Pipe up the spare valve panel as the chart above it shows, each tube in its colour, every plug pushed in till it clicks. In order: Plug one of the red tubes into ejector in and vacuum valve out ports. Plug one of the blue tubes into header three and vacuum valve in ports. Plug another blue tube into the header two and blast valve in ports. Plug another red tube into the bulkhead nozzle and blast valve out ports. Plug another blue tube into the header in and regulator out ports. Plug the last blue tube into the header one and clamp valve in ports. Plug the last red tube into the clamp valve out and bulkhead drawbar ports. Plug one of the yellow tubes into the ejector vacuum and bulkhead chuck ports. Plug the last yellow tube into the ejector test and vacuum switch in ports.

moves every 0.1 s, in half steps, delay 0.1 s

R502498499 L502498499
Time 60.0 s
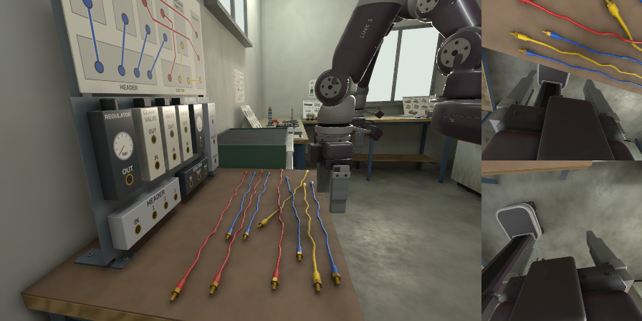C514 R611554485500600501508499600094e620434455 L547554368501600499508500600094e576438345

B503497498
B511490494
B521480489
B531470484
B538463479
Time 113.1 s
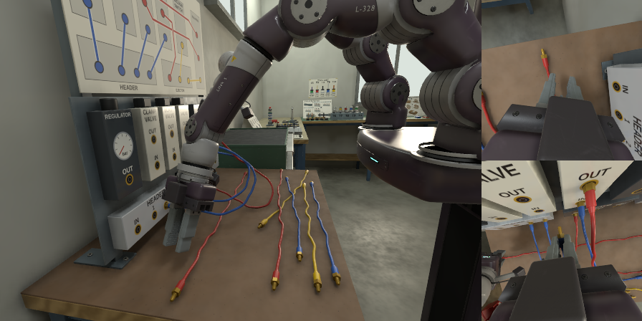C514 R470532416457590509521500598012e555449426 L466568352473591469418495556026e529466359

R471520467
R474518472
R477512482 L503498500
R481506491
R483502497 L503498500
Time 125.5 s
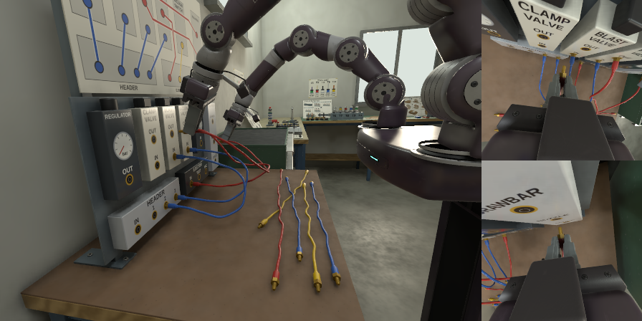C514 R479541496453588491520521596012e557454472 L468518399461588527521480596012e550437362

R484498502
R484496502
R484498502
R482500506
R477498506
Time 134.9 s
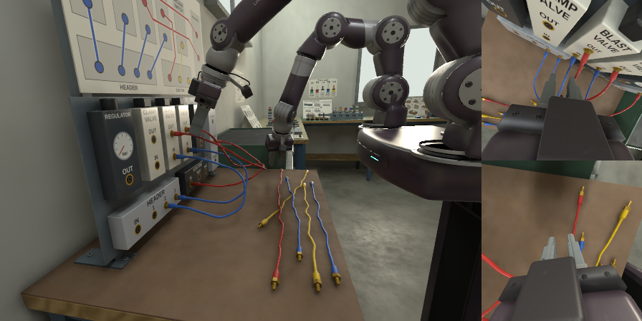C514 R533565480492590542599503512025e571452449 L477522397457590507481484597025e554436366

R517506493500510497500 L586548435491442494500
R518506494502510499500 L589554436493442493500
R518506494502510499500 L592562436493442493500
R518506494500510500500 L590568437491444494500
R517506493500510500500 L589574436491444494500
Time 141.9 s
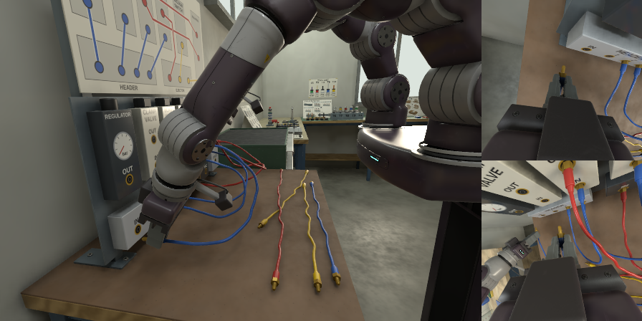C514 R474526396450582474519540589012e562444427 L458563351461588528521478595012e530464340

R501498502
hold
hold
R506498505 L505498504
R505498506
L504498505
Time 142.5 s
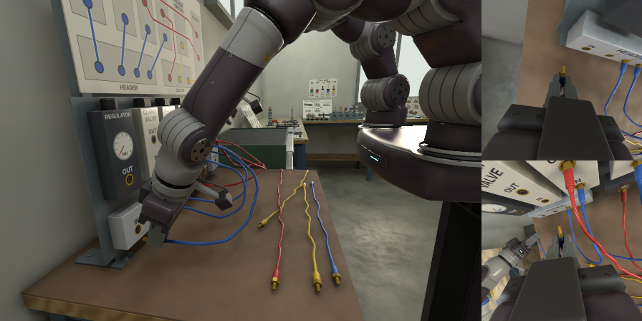C514 R475526396450582474519540589012e562444427 L458563351462588528521478595012e530464340

hold
hold
L497500517
L489504533
L486506545
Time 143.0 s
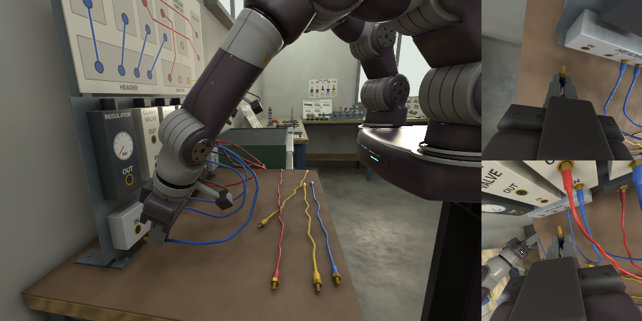C514 R475526397450582474519540590012e562444427 L457564355462588528521478595012e529464342

L486508545
L487504539500502500500
L485502531
L482500520
L482500513
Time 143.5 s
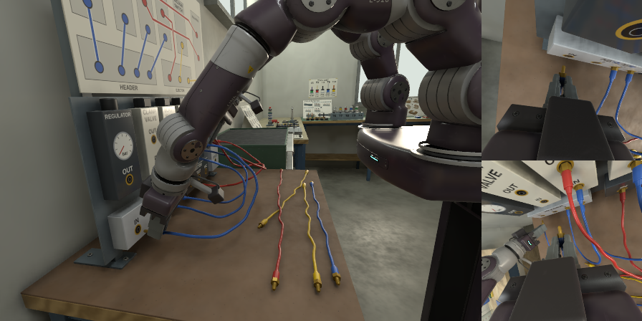C514 R474526397450582474519540589012e562444427 L453566363462588528521479595012e525468347

L484498509
L485498506
L484498505
L484498505
L482496506
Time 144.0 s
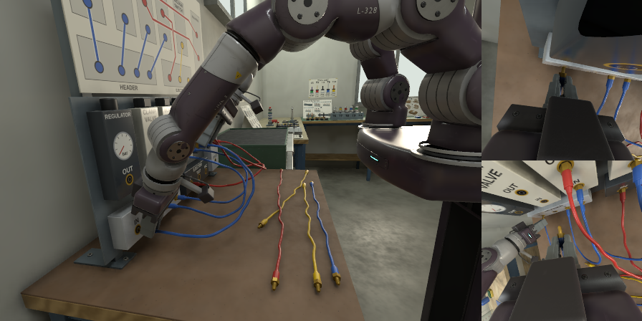C514 R475526397450582474519540589012e562444427 L448566365463588529522478595011e523470347

L475498506
L473498507
L469498508
L461498508
R495502504499500498500 L457498509500498507500
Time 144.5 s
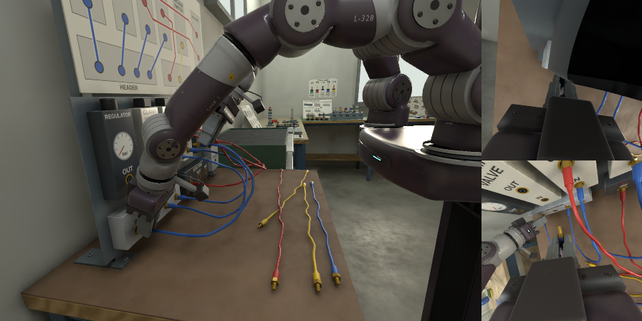C514 R476526396449582474519540590012e562444427 L446566365465589528521478595011e520473348

L463498510
L464498509
L470498507
L482498506
L492498503
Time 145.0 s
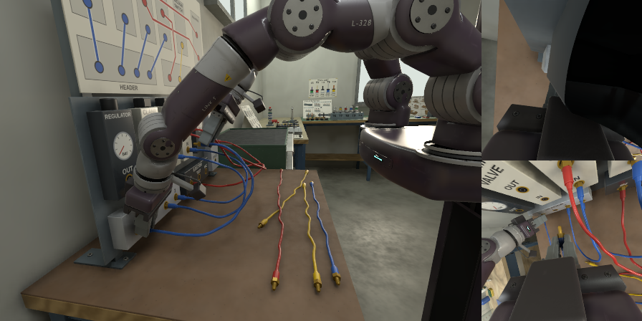C514 R475526396450582474519540589012e562444427 L446566365465589528521478595012e520473348

L503498500
L506498501
hold
hold
L504498502500500500514
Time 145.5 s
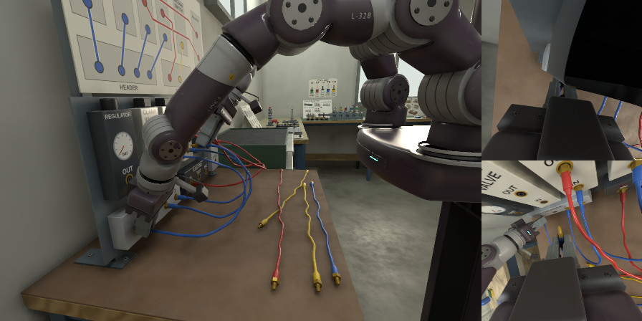C514 R474526397450582474520540589012e562444427 L446566365462588528521479595011e522471348

hold
hold
hold
hold
L503494500
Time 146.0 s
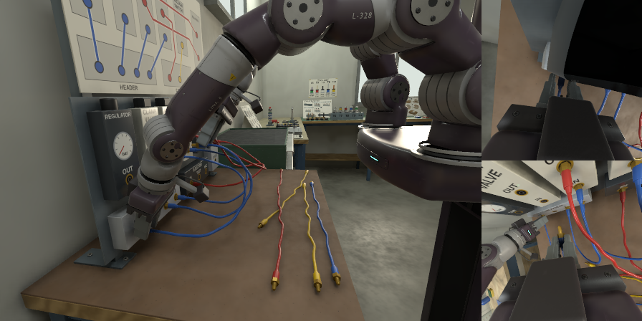C514 R475526397450582474520540589012e562444427 L446566365462588528521479595025e522471348

L504490499
L513480493500498500500
L523470484499494498500
L541456471496486491500
L557450459492478486500
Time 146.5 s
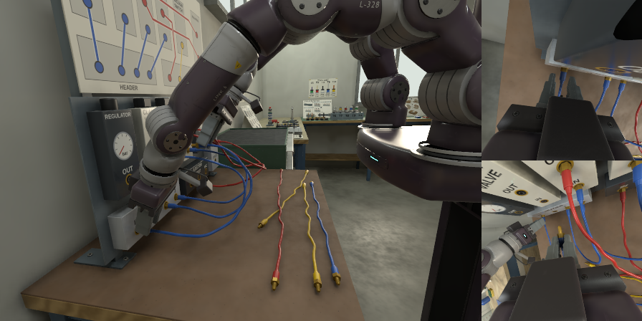C514 R475526397450582474520540589012e562444427 L452559360464590524513480597025e526464347

L574448449489468481500
R503498500 L585452443486460478500
R502496499498500501500 L593458445485454479500
R499494491494500502500 L596464452485452483500
R492492479488500504500 L603476465485450489500
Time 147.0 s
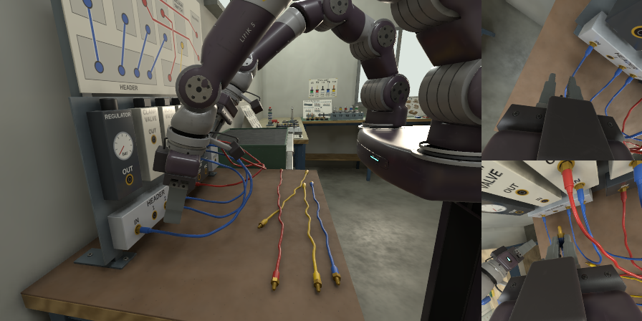C514 R474526395449581471519543588012e562444427 L475548347473596501473492596025e538445346

R485490462479500505500 L607486474484450492500
R475498444469500508500 L609498487486450498500
R468510432463500510500 L611508496487450502500
R467528430461500511500 L609518507489450508500
R470544435464500511500 L606526517491452511500
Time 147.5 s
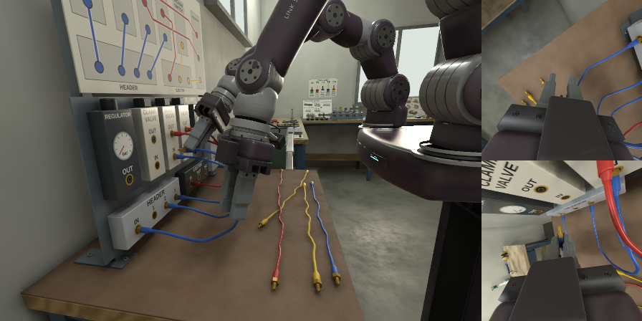C514 R467528381445569453517565575012e557455425 L500549344476595480437500578025e555438351

R476552446470500509500e491556494 L595532525493458515500e556520523
R482548458474500509500e481528491 L580532526495466514500e541520522
R486540473482500506500 L557524521497476510500e525514517
R491526484490498503500e488524497 L535514511499484506500e513508511
R498510494 L519506506
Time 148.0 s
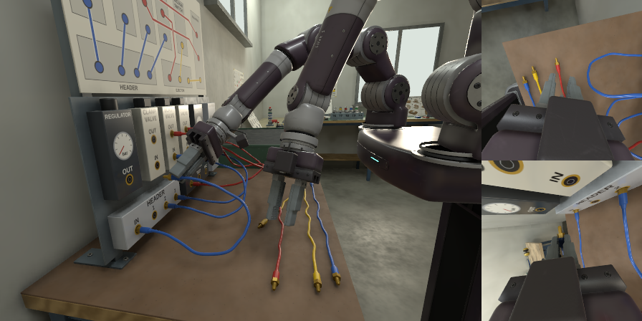C514 R462540371442556440513578561012e550468422 L518556349473591469418495557025e566443356

R502500499498500501500
R503498500
hold
hold
hold
hold
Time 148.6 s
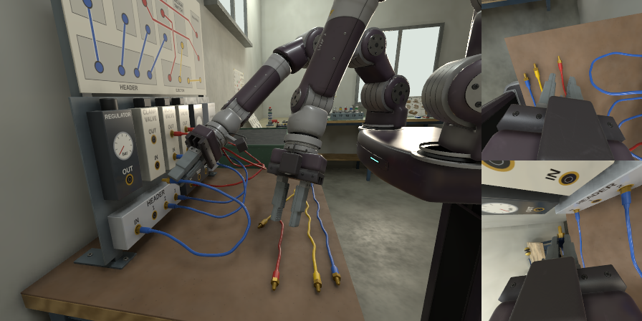C514 R462541371442555440512579561012e550468422 L518556349473591469418495557025e566443356

R502500499
hold
hold
hold
R490492490
R478486476
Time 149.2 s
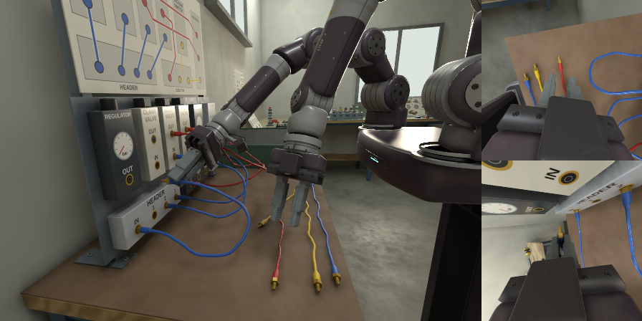C514 R460540369442555440512579561012e549469421 L518556349473591469418495557025e566443356

R469482468 L500500500
R468482466
R471484474
R477486482
R481490491
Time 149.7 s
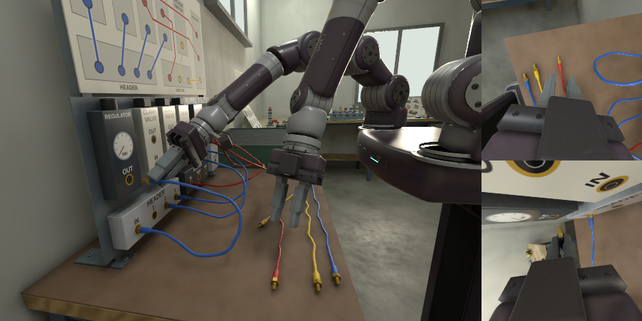C514 R453537362442555440513579561012e544472417 L518556349473591469418495557025e566443356

R482494498
R482496503
R484498505
R484498505
R482498506
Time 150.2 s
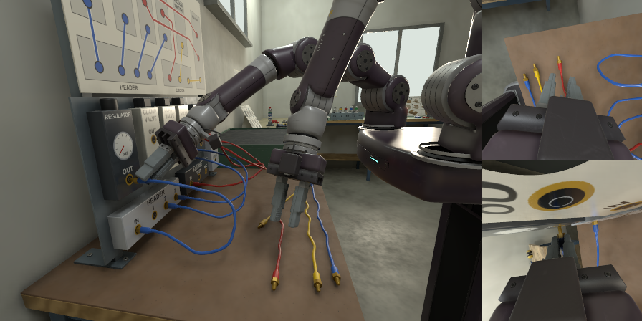C514 R448536362442555440512579560012e541475417 L518556349473591469418495557025e566443356

R482498506
R476498508
R473498507
R467500509
R460500509
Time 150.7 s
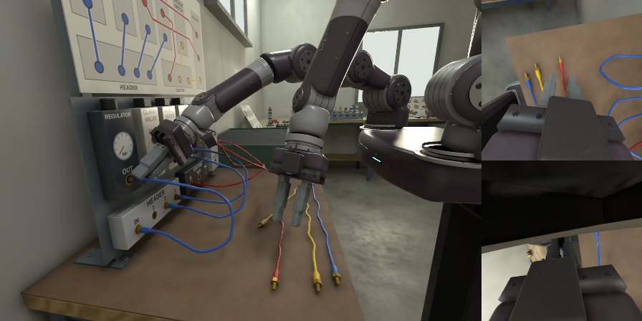C514 R446536363444556439512579561011e539479418 L519556349472591469418495557025e566443356

R455500510
hold
R464500509499508506500 L491502501
R472498506
R481498504
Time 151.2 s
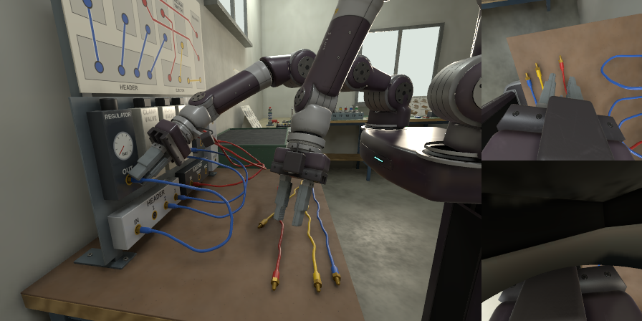C514 R445536363445556438513579560012e538481418 L519556349473591469418495557025e565443356

R494498502
R503498500
R504498499
hold
hold
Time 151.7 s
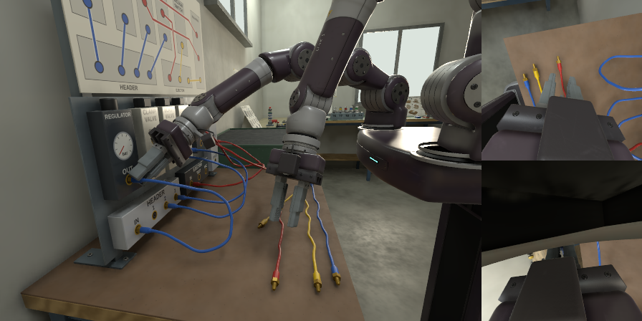C514 R445536363442555440513579560012e540477417 L518556349473591469418495557025e566443356

hold
R504498502500500500514 L504500499500498500500
L507500500
R507496503 L510502500500496500500e494500502
R510492507 L513504501500494500500e491500504
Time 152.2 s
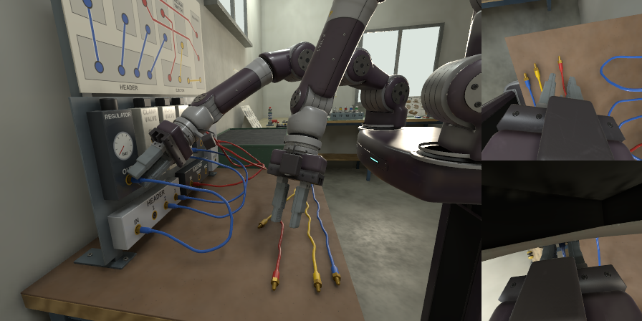C514 R446536363442555440513579560026e540477417 L519557349474591469417495556025e566443356

R518486519502502499500 L514508499500494500500e492502506
R532480531503506493500 L517508500498494501500e494504505
R553470546505514486500 L519508499498492501500
R572468559508520480500 L520506498499492498500
R588468570511526470500 L520508498499492498500
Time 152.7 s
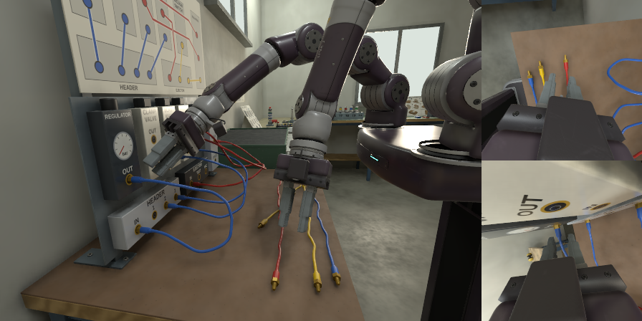C514 R456531372442562447525575561026e547461421 L523559348476591466413496550025e565443357

R595470577511530465500e530436511 L519508499500492500500e492504506
R599476582513534463500 L517508500500492500500
R604482585517536465500 L519508499499492498500
R604488583518534467500 L519506499497492500500
R603502584520534466500e547438513 L519508499500492500500e501506502
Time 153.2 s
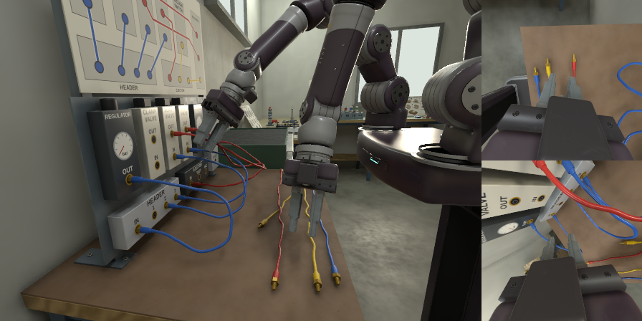C514 R484526395453584474565553554026e565439426 L528562347480591463410497543025e564445359

R604510585521534468500 L518508497500494500500
R604514585522534472500 L518510497499494498500
R603520584521534475500 L519510499499492498500
R601524582521534475500 L519508499500492500500
R600532581522532476500 L519508499500492500500
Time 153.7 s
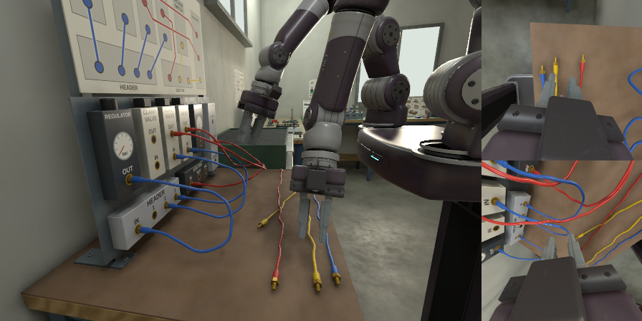C514 R510531416471596501589526537026e576430429 L532565347483591462407498537025e564447359

R599538582522532479500 L518508497500492500500
R596544578520532480500 L518508497497492500500
R598546577522532482500 L518508497497492500500
R593550574521530485500 L517508500499494498500
R592558572521530488500 L519508499500494500500
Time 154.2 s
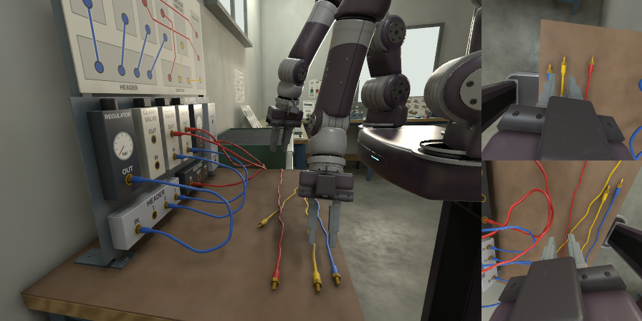C514 R532542434488597521598509517026e578430431 L536567346486590459405499531025e564449360

R586564568519530492500 L518508497500492500500
R584570565517528493500 L518508497500492500500
R582572562518528494500 L518508497499492498500
R581572560516528495500e465556506 L516508498499492498500
R573566556515526497500 L516508498499494498500
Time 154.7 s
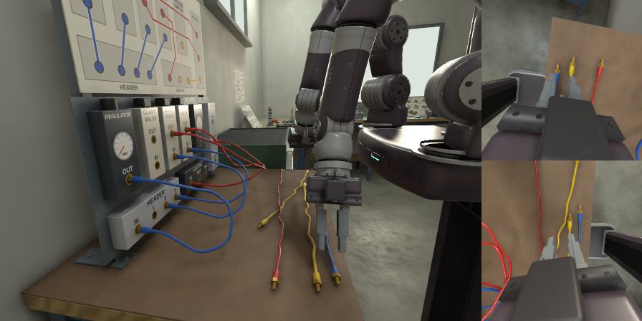C514 R554561451502593537600501491026e571440433 L540569345489590458403499524025e564451361

R564558548512522496500 L514508499500494500500
R547540535510516497500 L512504499
R530524521507508500500 L509502499500496500500
R514510509503504500500
hold
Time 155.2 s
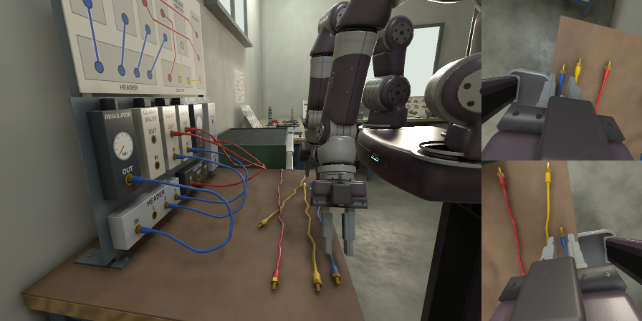C514 R564571459509590543598501479026e572451436 L543571345491590458402500520025e564452362

hold
hold
hold
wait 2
L500500497
hold
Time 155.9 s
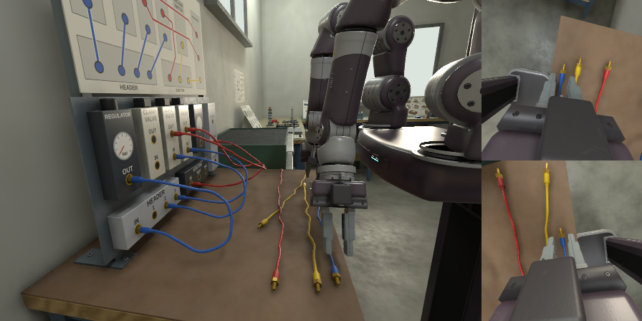C514 R564571459509590543598500479026e572451436 L543571345491590458402500520025e564452361

hold
hold
R503508498500498500500 L499508498
R505520496 L496518495
R505528496500498500500 L497528492499500498500
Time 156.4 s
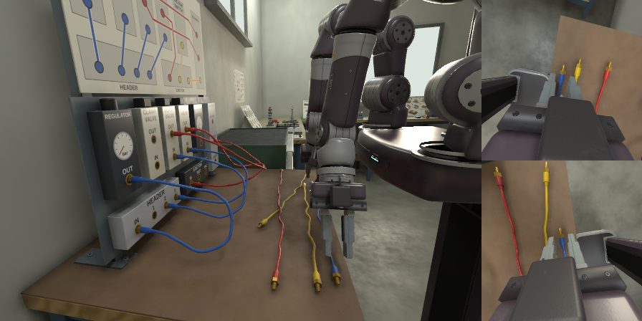C514 R565573459509590543598500480026e572453435 L542573344491590457402500520025e563454361

R503532498 L498532494
R500528497500498500500 L499530496e483526507
R502522499 L502522499
R502514499 L500514500
R502508499 L500508500
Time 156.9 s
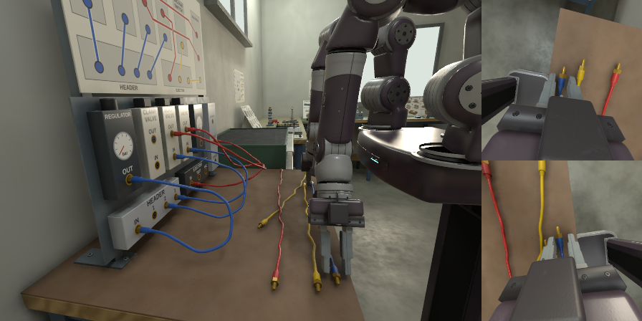C514 R565580459509590543598500481025e572460435 L542580343492590457402501520025e559460362

hold
hold
R503500500500500500474 L501502502500500500475
hold
hold
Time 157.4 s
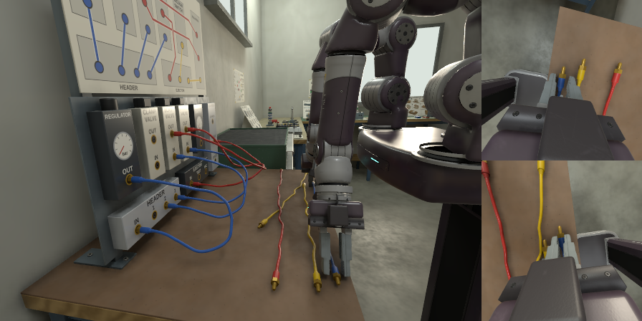C514 R565580459508590543598500481012e573460435 L542580343491590457402500520012e559460363

R500500500 L502502499
L502500499
R500494500 L502494499
R499486498e513490501 L501484502
R491472494500496500500 L493464507498506501500
R481458491498490501500 L482444513496512498500
R465442486498480501500 L466424517494522495500
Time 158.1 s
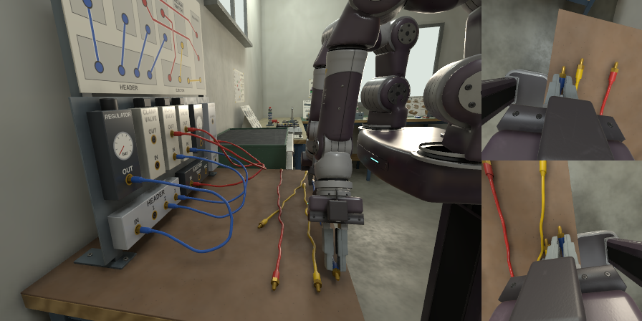C514 R564576458507590543599500483012e576455435 L540575344490590457403500523012e561454363

R447432481498472504500 L451410521491532494500
R432426478498466504500 L437400526489538495500
R421424476496460505500 L428398527488542494500
R418424475496458505500 L422406529487548492500
R415426475496456505500 L419416531486550491500
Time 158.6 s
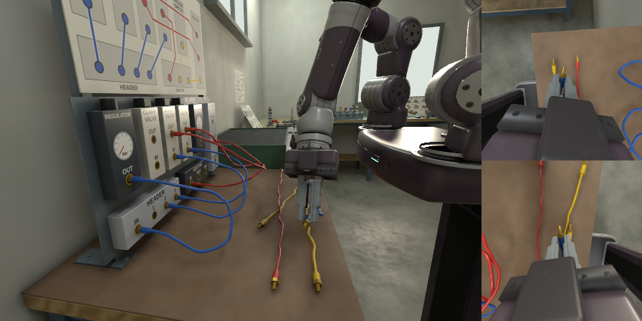C514 R547557452491591541599504513012e582441434 L525551351480587455415508552012e565438362

R415428475496454505500 L414428535484552492500
R414430473496454505500 L410438536484556492500
R414432471496454505500e504484502 L408454537485556493500e472488513
R413432469495452506500 L408466537487556492500
R411432468495452506500 L409484538487556492500
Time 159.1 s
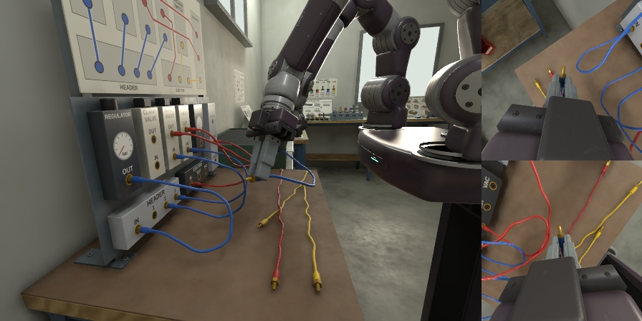C514 R522537444470591528583510555012e585433435 L500534361464583458455524586012e560434364

R411436468495450506500 L410498540485558493500
R411438468495450506500 L410516540485556493500
R412442467496450508500 L411534537487554492500
R412444467496450508500 L412552532488552494500
R414448466495450506500 L419564524489546495500
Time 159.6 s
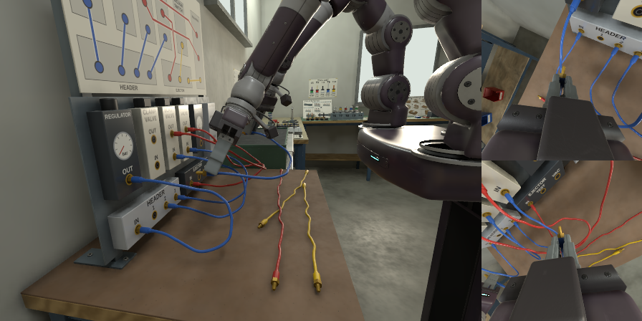C514 R500523436458590510554516583012e580429436 L478539371454582467498537593012e546443369

R422454467495454506500 L431568510493532497500
R436460472495460506500 L444564498496520498500
R456472480496472505500 L464550491
R476482488500482503500 L481532491
R491490494 L494514495
